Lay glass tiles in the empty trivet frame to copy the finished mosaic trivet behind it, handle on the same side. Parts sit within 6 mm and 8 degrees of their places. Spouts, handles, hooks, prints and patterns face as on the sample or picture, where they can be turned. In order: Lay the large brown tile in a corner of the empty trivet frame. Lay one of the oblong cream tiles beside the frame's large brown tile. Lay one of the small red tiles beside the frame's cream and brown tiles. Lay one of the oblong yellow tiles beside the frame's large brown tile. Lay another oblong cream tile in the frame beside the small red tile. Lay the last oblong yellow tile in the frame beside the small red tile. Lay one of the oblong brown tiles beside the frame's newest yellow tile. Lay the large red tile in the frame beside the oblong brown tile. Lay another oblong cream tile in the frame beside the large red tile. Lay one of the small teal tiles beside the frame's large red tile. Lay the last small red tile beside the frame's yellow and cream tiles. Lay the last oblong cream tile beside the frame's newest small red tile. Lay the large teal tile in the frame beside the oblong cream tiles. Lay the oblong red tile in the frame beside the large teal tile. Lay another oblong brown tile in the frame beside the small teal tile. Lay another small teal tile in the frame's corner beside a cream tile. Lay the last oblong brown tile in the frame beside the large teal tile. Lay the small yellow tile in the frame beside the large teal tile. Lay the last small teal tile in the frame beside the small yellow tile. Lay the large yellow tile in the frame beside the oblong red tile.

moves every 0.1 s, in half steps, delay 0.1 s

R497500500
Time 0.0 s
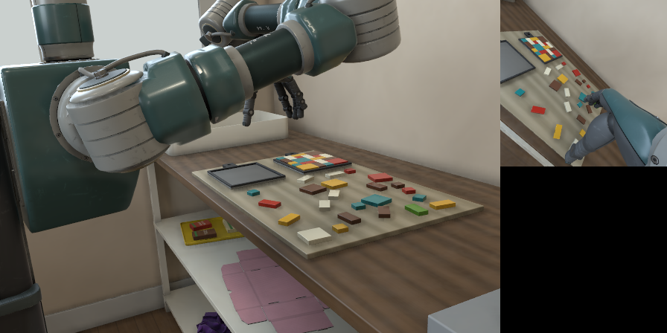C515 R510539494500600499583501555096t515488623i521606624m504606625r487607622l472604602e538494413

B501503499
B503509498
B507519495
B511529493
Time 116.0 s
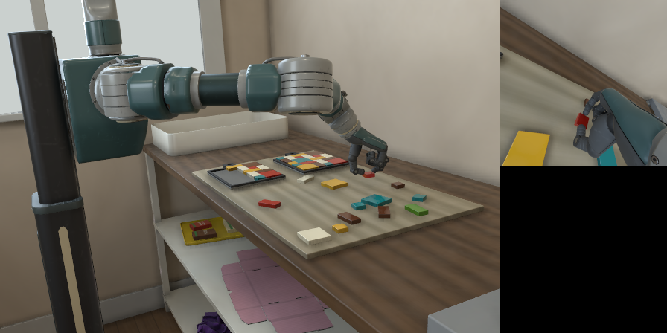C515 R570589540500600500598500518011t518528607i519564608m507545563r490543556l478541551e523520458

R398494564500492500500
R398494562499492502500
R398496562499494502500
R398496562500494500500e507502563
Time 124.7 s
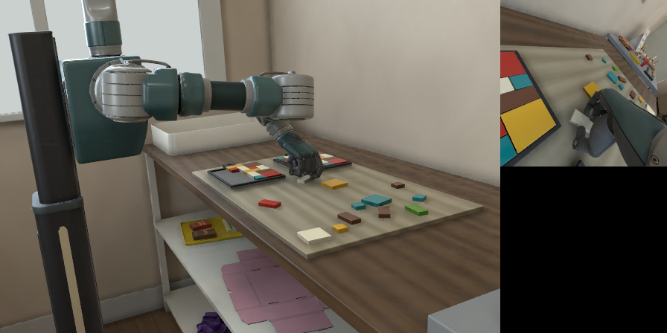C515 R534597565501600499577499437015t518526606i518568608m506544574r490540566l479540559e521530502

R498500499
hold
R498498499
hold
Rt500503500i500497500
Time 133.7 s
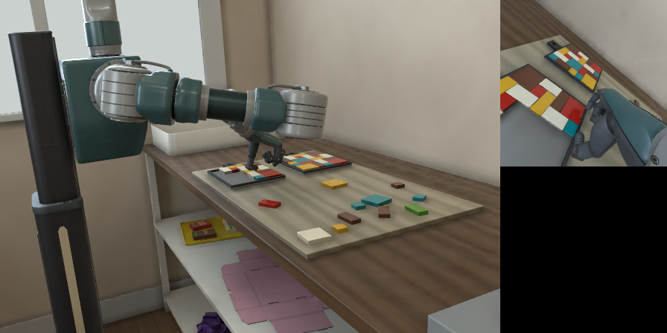C515 R509588567497600504588500547030t516515608i516578608m506543574r490540566l479539559e524535478

R589498419499492497500e486472384
R588500421499494497500
R588502421498494499500
R588502421498494499500
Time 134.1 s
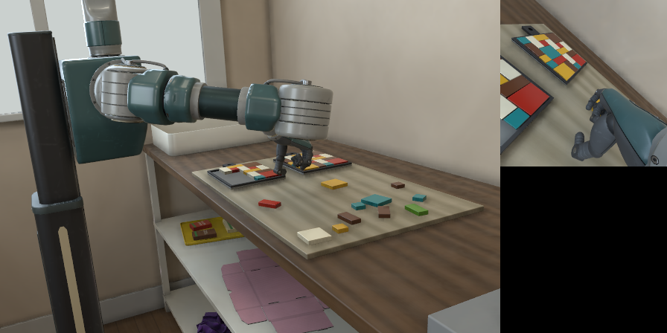C515 R527588550498600503586500551030t516515608i516578608m506543574r490540566l479539559e522531454

R589502419499494497500e467482418
R588502421499494497500e468480429
R588504421499494497500
R585508422496494499500
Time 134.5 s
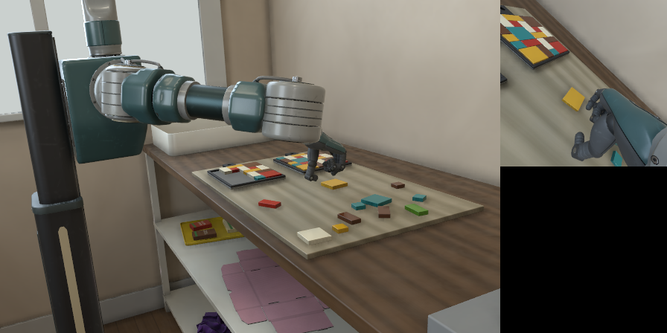C515 R546589534499600502584500555030t516515608i516578608m506543574r490540566l479539559e515527437

R583510423496494499500
R574510431499494497500
R562512442
R542514459499498497500
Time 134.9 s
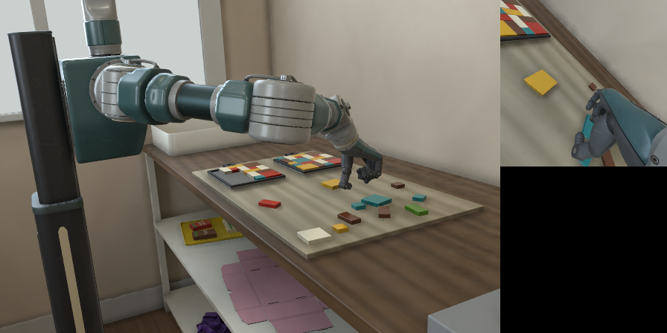C515 R563591518499600500581501558030t516515608i516578608m506543574r490540566l479539559e510526429

R527514475498498499500
R512512489
hold
hold
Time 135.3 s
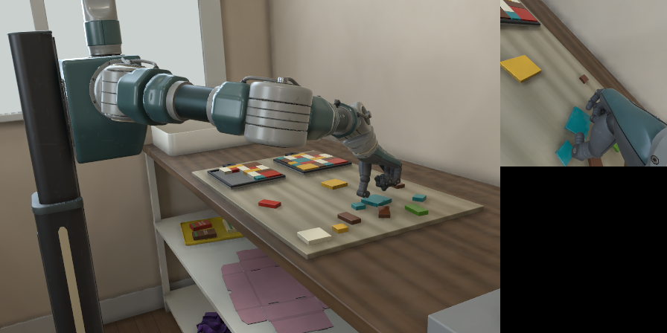C515 R570594511499600499580501560030t516515608i516578608m506543574r490540566l479539559e509527427

hold
R497498501
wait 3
R497498503
hold
hold
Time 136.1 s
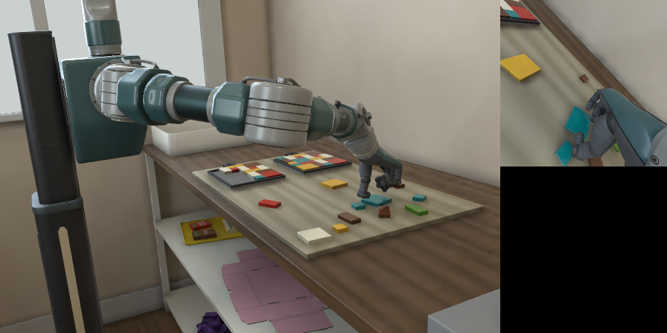C515 R570594511499600499580501560030t516515608i516578608m506543574r490540566l479539559e509527427

hold
R497506501
R497514501
R497516501
R496512501e503496503
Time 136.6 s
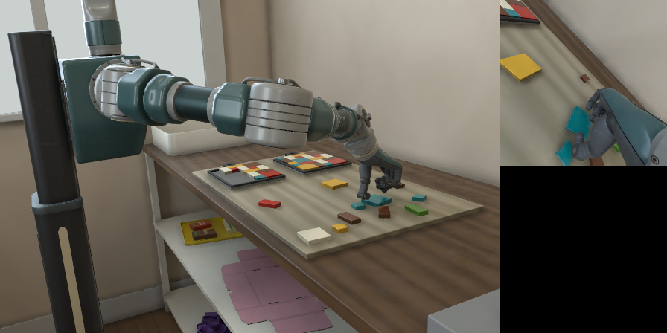C515 R570595512499600499580501560030t516515608i516578608m506543574r490540566l479539559e509527428

R496508501e503496503
hold
hold
hold
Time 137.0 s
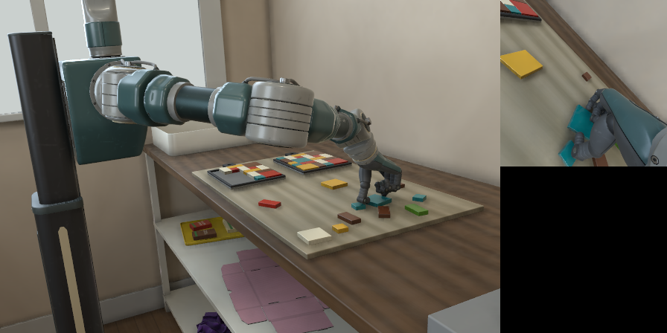C515 R570597512499600499580501560029t516516607i516577608m506543574r490540566l479539559e510527428

Rt500504499i500496500
hold
Rt500503499i500500499
Rt500502500i501497499m500500499r500500499
Rt500503500i501496498m500500497r500500497l500501498
Rt500504500i501493499l500500498
Rt500505499m500500497r500500497l500500497
Rt500506499i500492499m500500497r500500497l500500498
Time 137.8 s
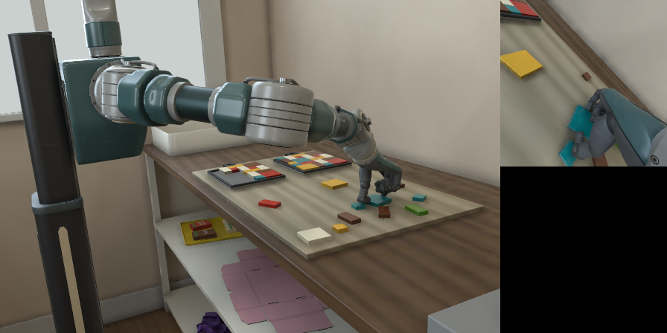C515 R570597512499600499580501560028t516517607i516577607m506543572r490540564l479539558e510527428

Rt500507498i501492498m500500497r500500497l501501498
Rt500508498i501491497m500500497r500500497l501501498
hold
R497498501t500509498i501490497m500500497r500501498l500500498
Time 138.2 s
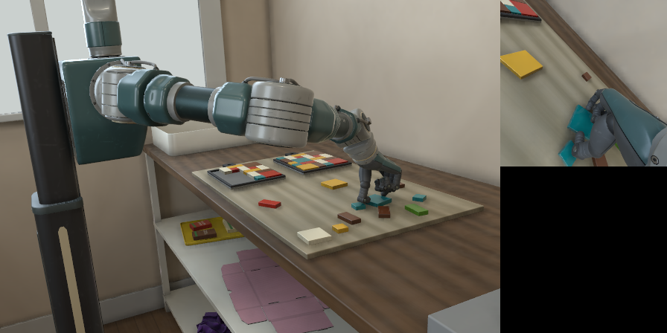C515 R570597512499600499580501560028t516517607i516577608m506543568r490540561l479540555e510527428

R497490501i502489497m500500497r500501498l500500498
R495480503t501510497i502488496r500501498
R483468514500502500500m500501498r500501498l500501498
R466464527
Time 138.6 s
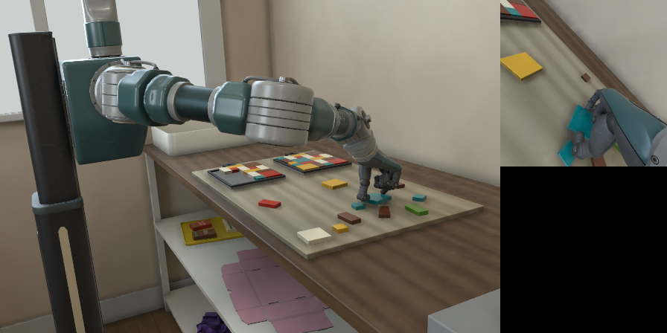C515 R569595512499600499580501560028t517517608i516577608m506543565r490541558l479540553e510527428

R446466546500504500500
R431472558500504500500t499510497m500501498r500501499l500501499
R419478569500506500500
R414482572501506498500
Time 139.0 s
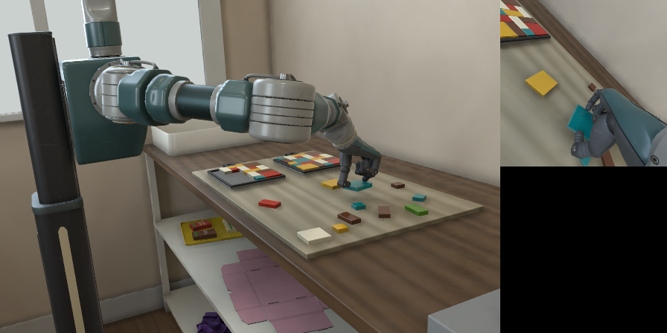C515 R558589521499600499582501557028t517517608i516577608m506545563r490542557l478541551e511526429

R411488575501506498500r499501499e526504544
R411490575500506500500e531500556
R411490575500506500500
R411494575500506500500
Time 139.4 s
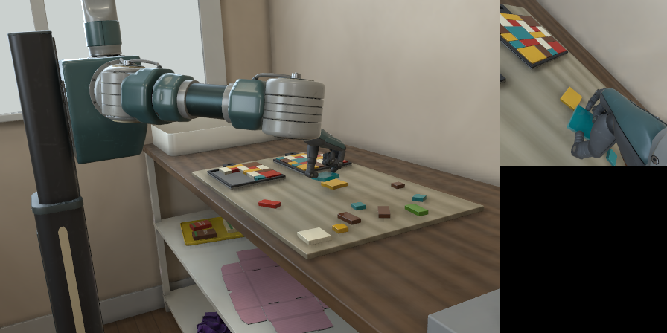C515 R541586536500600500585500553029t517517608i516577608m506545562r490543556l478542551e516526439

R411494575500506500500
R412496573500506500500
R412496573500506500500e522510601
R411498575500506500500
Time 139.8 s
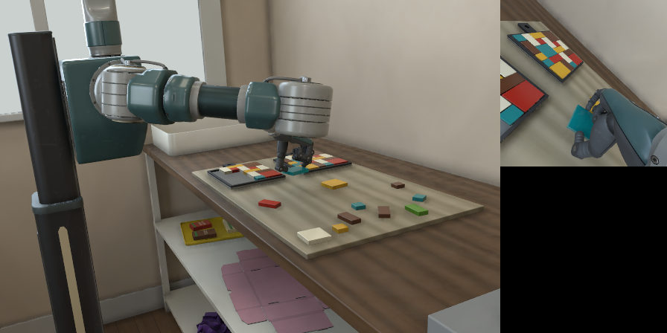C515 R524586551501600500587499550029t517517608i516577608m506545562r489543556l478542551e522530456

R411498575500504500500
R411502575500504500500
R412502573500506500500e491518621
R412502573500506500500e482514624
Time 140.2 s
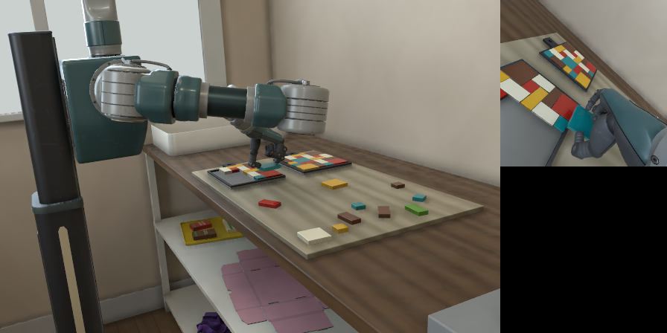C515 R506586566501600500589499547029t517517608i516577608m506545562r489543556l478542551e524533479

R415504570500506500500e476514614
R423508566500506500500e469520604
R434510555e469516585
R448510544500504500500
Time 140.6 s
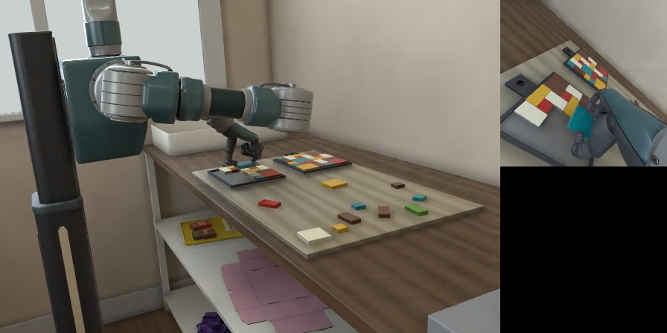C515 R490587580501600500591499542029t517517608i516577608m506545562r489543556l478542551e520536502

R466510529
R478508516
R490504505
R496502501
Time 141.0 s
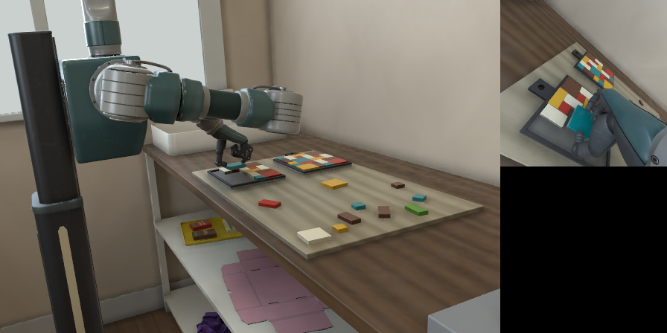C515 R484589586501600500591499541029t517517608i516577608m506545562r489543556l478542551e515539512

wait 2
R497498501
R498500499502500501500
R498506499506498502500
R499512497508498502500
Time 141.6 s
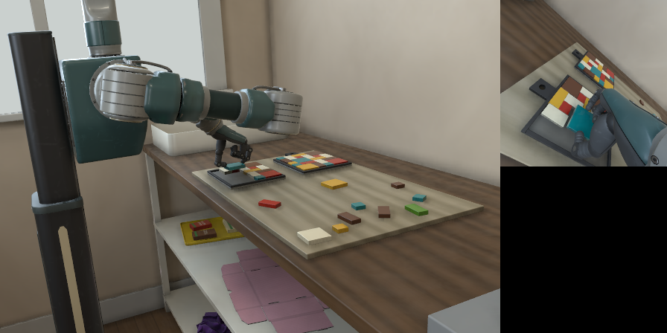C515 R484589586501600500591499541029t517517608i516577608m506545562r489543556l478542551e515539512

R501514498509498505500
R498514499507498504500
R498518499
R497516501
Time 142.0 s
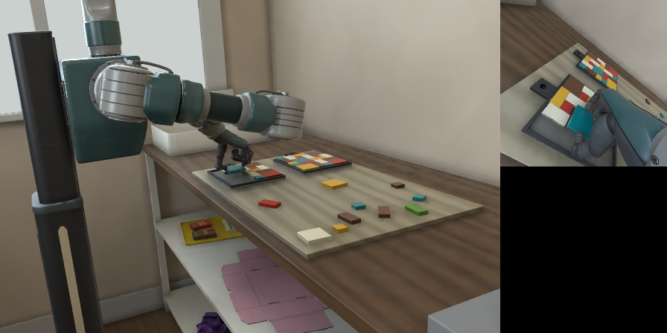C515 R484592586498600506590499543029t517517608i516577608m506545562r489543556l478542551e516542509

R499510504
R498504506t498510497
hold
hold
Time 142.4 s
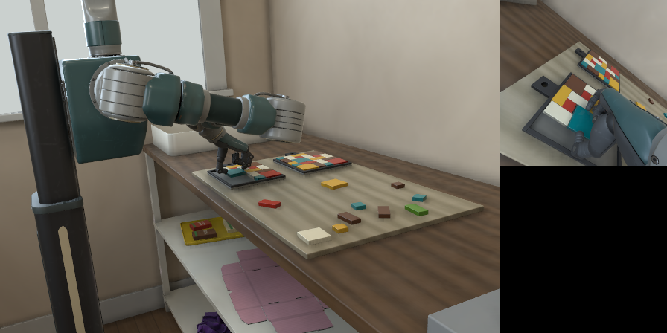C515 R484594586498600506590499543028t517517608i516577608m506545562r489543556l478542551e516543509

hold
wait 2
R500500500
hold
hold
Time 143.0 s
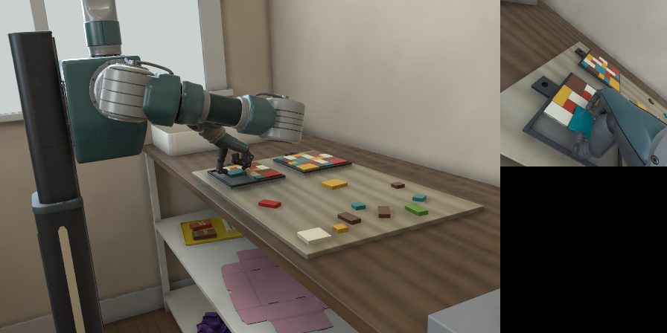C515 R484594586498600506590499543029t515517608i516577608m506545562r489543556l478542551e516543509

hold
Rt500505499i501494499
Rt501500500i500499500
Rt500499500i500501500
Rt500498500i500502500
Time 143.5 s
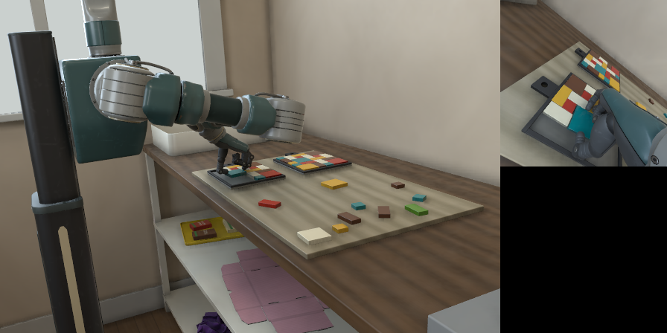C515 R484594586498600506590499543029t515517608i516577608m506545562r489543556l478542551e516543508

Rt499498501i499503501
Rm500499505r500499502l501498502
R498498499t500499500i499501500m500498507r500498506l500499503
R498496499m500498507l501498506
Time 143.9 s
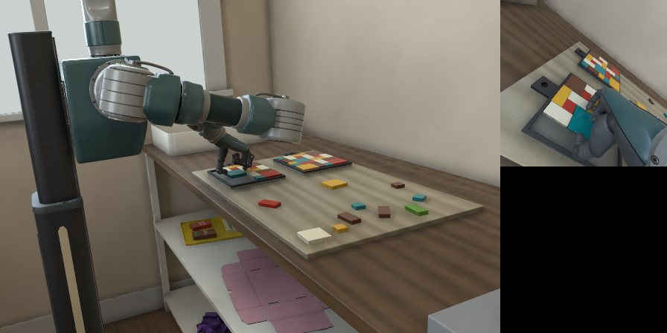C515 R484594586498600506590499543032t515515609i516579609m506544565r490542557l478541552e516543508

R498494499m500500505
R498490499m500500504r500500504l501499504
Rm500501504r501499503
R497496501m500500503r500500502l500500502
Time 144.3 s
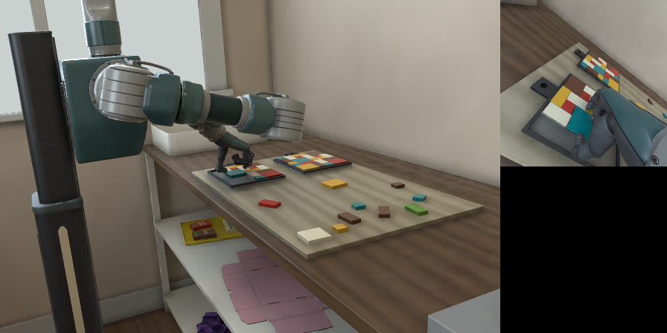C515 R484593586498600506590499543032t515514608i516579608m506543572r490541563l479539558e516543508

Rt500501500r500500502
Rl500500501
hold
R498498499t501502498i501497499
R500492494500498500500t501508498i501491499
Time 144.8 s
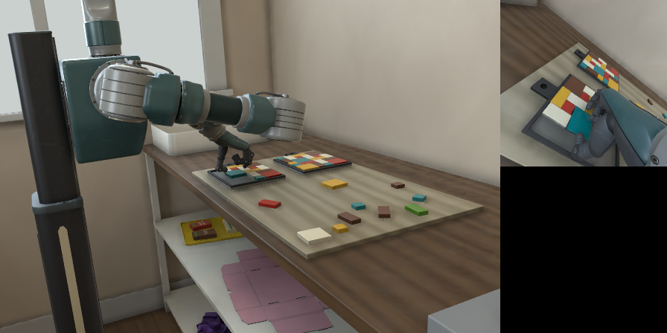C515 R484593586498600506590499543031t515515608i516579608m506543574r490540566l478539559e516542509

R502486486500496500500t501505500i500499500
R512484470502492501500t500504499i500496499m500500499r500500499l500500499e518484462
R520484452502490501500t500502500i500497500m500500501r501500500l501500500e529478436
R531486428502486501500r500500501e532478405
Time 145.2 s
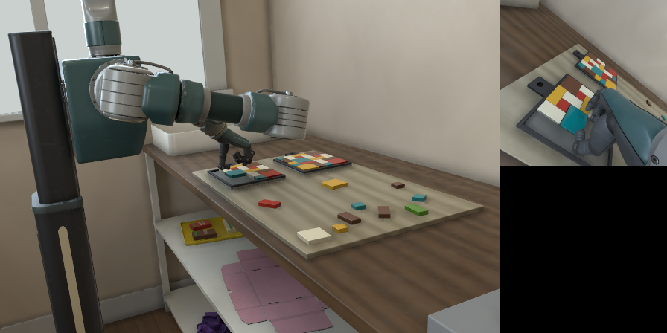C515 R486590582497600507589499546022t516521607i516574607m506543574r490540566l478539559e518541505

R536488413502480501500i500495500m500500501r500500501e530478379
R542490402502478501500t501502500l500500501e522478356
R543494396501476503500t500501499i500498499m500500499r500500499e509476339
R542498394501476503500t501505498i501495498m500500497r500500497l500500498e493472330
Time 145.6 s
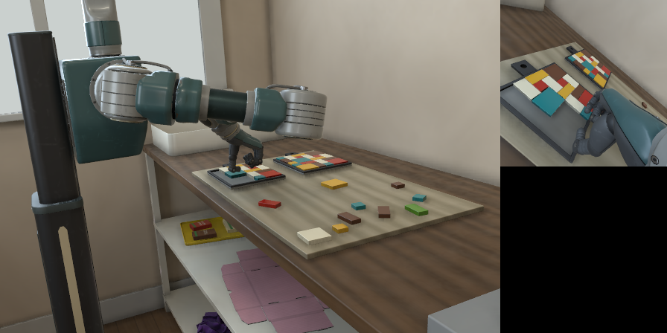C515 R494588564496600508582499558017t517523606i517569607m506543575r490540566l479539560e524536482

R540500393501476503500t500502500i500499500m500501500r500500499l500499500e475468326
R539502395501476503500t500502500i500497500m500501500l500500499
R538506394501478503500t500499501i500502501m500500502r500500502l500500501
R533510397501478503500t500500501
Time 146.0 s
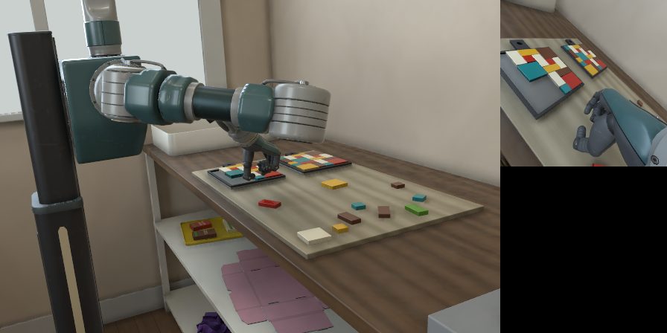C515 R502588542492599508571500571014t517526606i517566607m506544574r490540565l479539559e520530448

R524514403499480502500
R513516418499484502500
R505518437500488500500
R501518458500492500500
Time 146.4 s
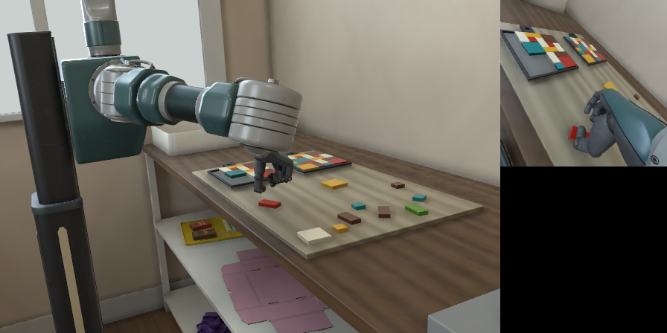C515 R506591524489599507561501579014t517526607i518568607m506543575r490540566l479539559e504526421

R499516477500496500500
R497510491
hold
R497500501
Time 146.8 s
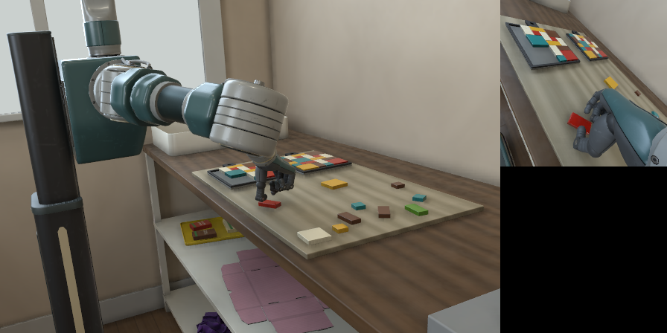C515 R507594519489599507559500581014t517526607i518568607m506543575r490540566l479539559e498526415

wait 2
R499508502
R500516500
R498518499
R497512501
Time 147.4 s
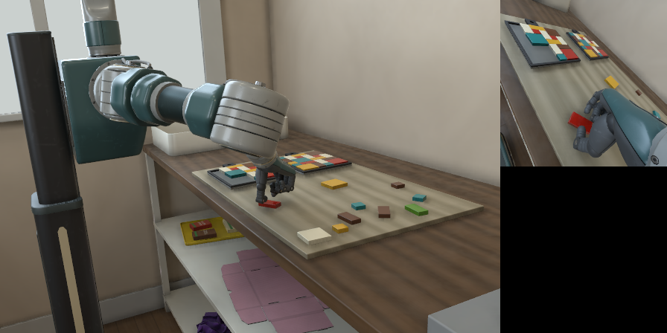C515 R507595519489599507559501581014t517526607i518568607m506543575r490540566l479539559e499526415

R497506501
R497502501
hold
hold
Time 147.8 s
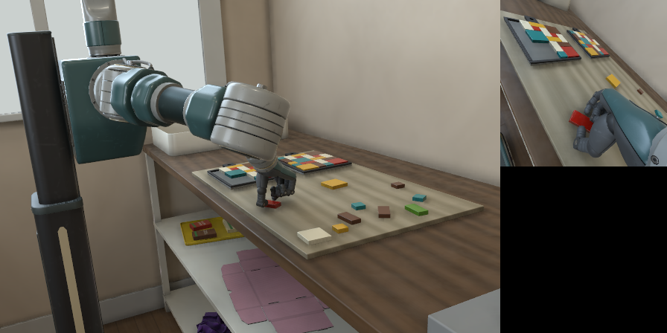C515 R507597519489599507559501581014t517526607i518568607m506543575r490540566l479539559e499527415

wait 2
Rt501503500i500498501
Rt501505500i500496501
Ri500495500
Ri500495500
Rt499499499i500498499
Rt500502498i501496498m500500498r500500498l500500499
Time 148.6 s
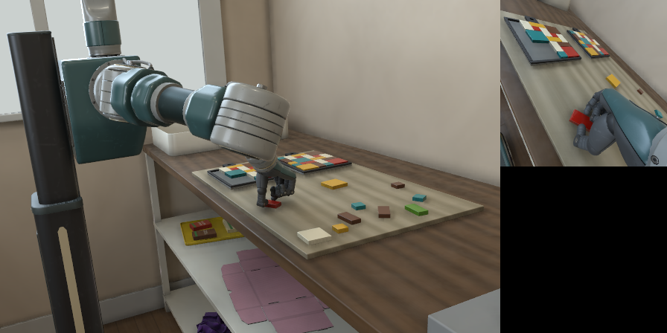C515 R507597519489599507559501581010t518529607i517565608m506543575r490540566l479539559e499527415

Rt500506496i501493496m500500497r500500497l501500497
Rt501507497m500500497
Rt501509497i501492497m500500497r500500497
Rm500500497r500500497l501500497
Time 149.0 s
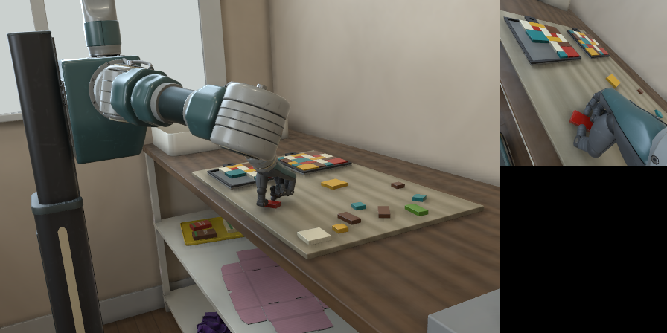C515 R507597519489599507559501581010t517529607i518564608m506543572r490540564l479539557e499527415

Rm500500497
Rm500500497r500500497
Rm500500497r500500497l500500498
hold
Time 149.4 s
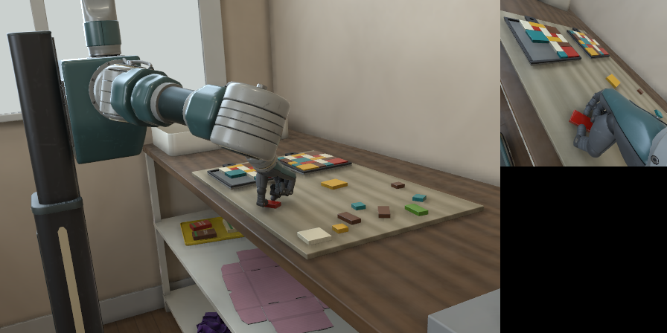C515 R507597519489599507559501581010t518529607i517564608m506543568r490540561l479539554e499527415

R497494501m500500497r500501497l500501498
R497484501500498500500
R494474511500494500500
R489466528500486500500m500501498r499501499l500501499e519482514
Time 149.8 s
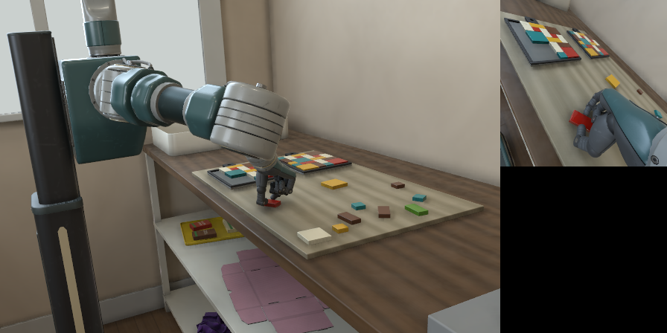C515 R507596519489599507559501581010t518529607i518564608m506544565r490541557l479540552e499527415

R483466547500476500500
R478472562500468500500
R473480573500464500500m500501499r500502499l500501499
R471484579500460500500
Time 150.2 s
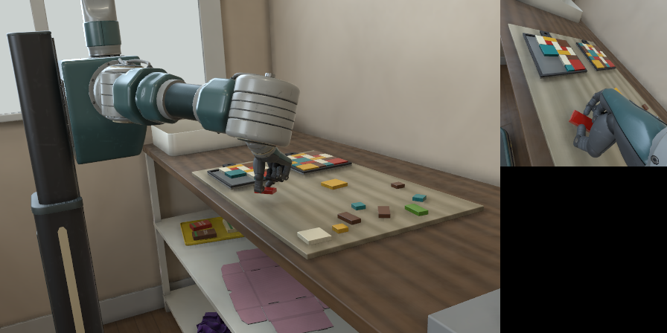C515 R504590527488599506546501589010t518529607i518564608m506545563r490541557l479541551e505524422

R472486581500460500500
R472490581500460500500
R470492581502460501500e544486587
R471494579502458501500
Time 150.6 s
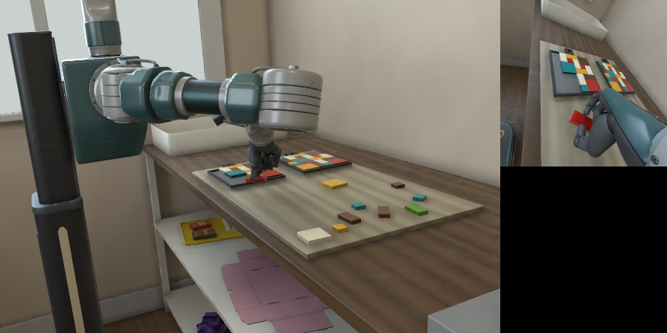C515 R499587543486599502520501598011t518529607i518564608m506545562r490543556l478542551e516523439

R473498579501458498500
R472500581501460498500
R471502579500460500500
R472504575502462501500
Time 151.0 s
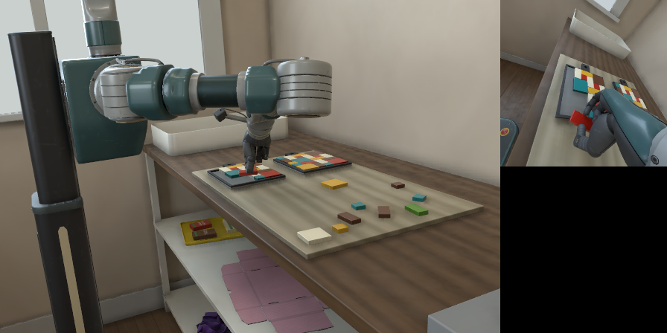C515 R494587559487599498491501600011t518529607i518564608m506545562r490543556l478542551e523521458

R474506567502466501500
R477508558503472499500e503516570
R482510543501478498500e501514551
R490512526500486500500e499510535
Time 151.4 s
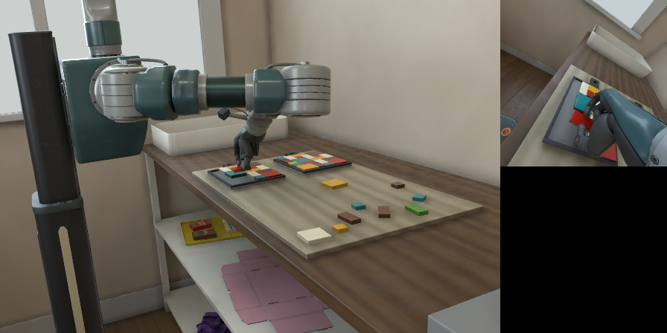C515 R489588573487599495467500594011t518529607i518564608m506545562r490543556l478542551e525524475

R494510513500492500500e499510516
R496506505
hold
hold
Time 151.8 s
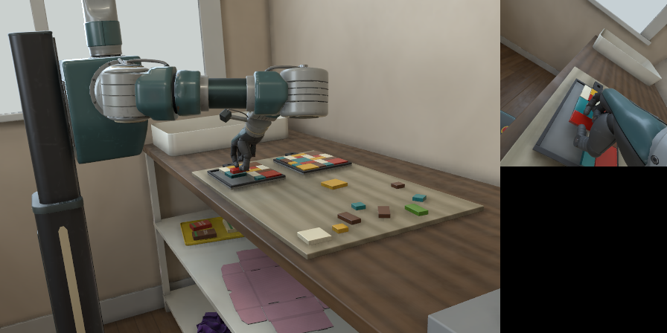C515 R488590576488599494460500592011t518529607i518564608m506545562r490543556l478542551e525525480

hold
R499506502
R499514502
R497522501499500502500
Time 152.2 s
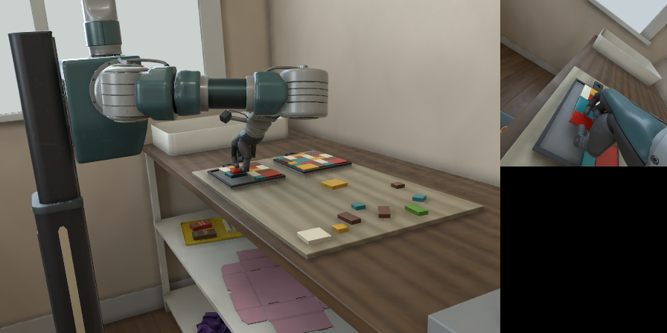C515 R488591576488599495460500592011t518529607i518564608m506545562r490543556l478542551e525526480

R497520501
R497514503
R498506506
hold
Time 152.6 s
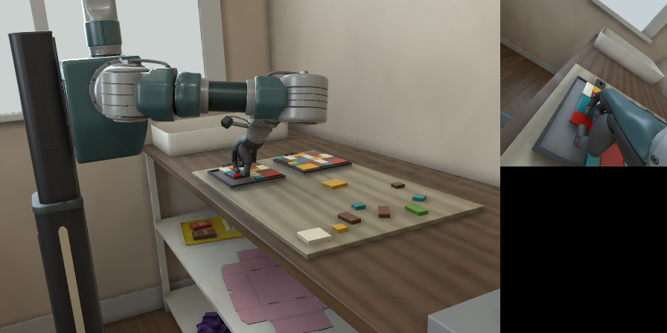C515 R488594577487599494460500592011t518529607i518564608m506545562r490543556l478542551e525528481

hold
hold
Rt500504498i501496498
Rt499500500i500499500
Rt500499500i500501500
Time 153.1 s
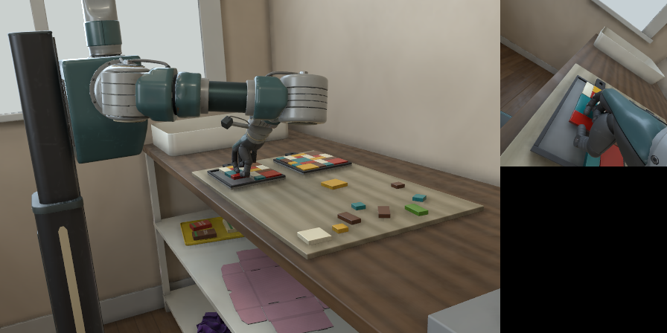C515 R488594577487599494460500592011t518529607i518564608m506545562r490543556l478542551e525529481

Rt500498500i500502500
hold
Rt500499500m500499505r500499502l500499501
Rt500501500m500499506r500498506l500498505
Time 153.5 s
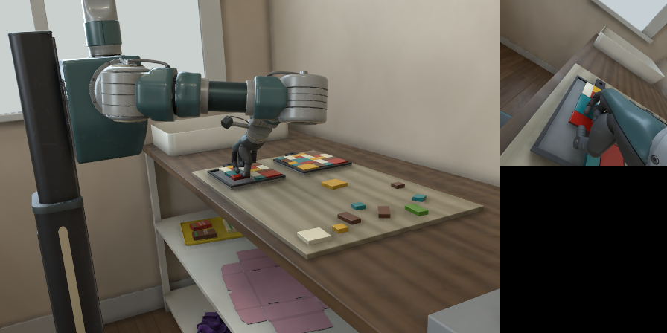C515 R488594577487599494460500592013t517527607i518566608m506545563r490543556l478542551e525529481

Rt500501499r500499505l500498504
Rm500500506r500499503l501499506
Rm500500505r500498504
Rm500499505l501500504
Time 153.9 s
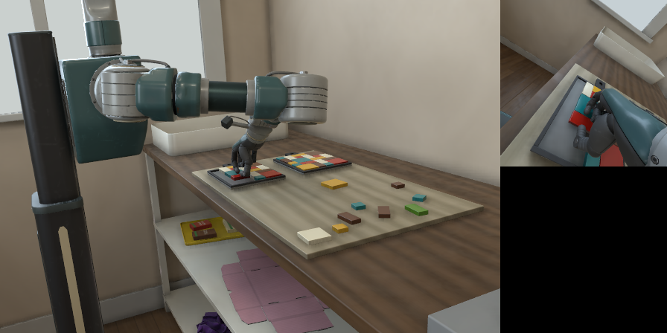C515 R488594577487599494460500592012t517528606i518566608m506544570r490541561l478539556e525529481

R497498501t500498500i500502499l500500502
R500492500r500500502
R502484494501504498500l500500501
R511480478501510498500r500501501
